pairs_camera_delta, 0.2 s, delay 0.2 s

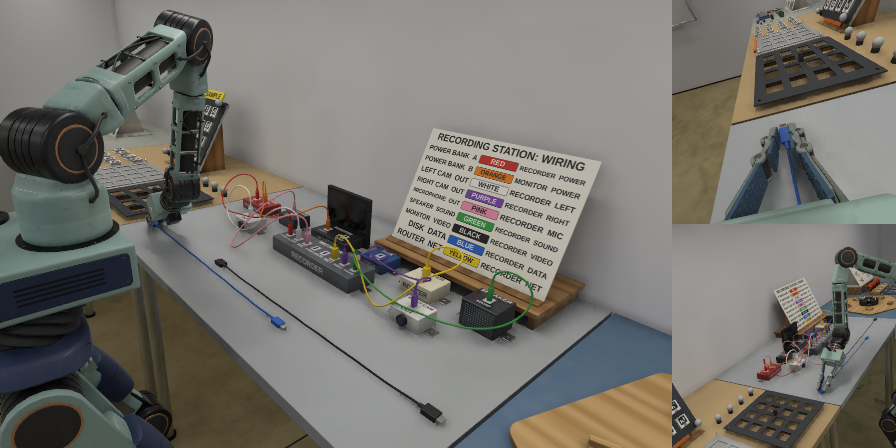R -521 -12 1367, -54 27 80, 77 -23 60, 16. Base. Camera 533, 3 -93 -37

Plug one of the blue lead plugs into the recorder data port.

position x=+2 y=-9 z=-4 rotation rx=+0.0 ry=+0.1 rz=-0.1 grip=-16 | base forward=+0 left=+0 turn_left=+0.0
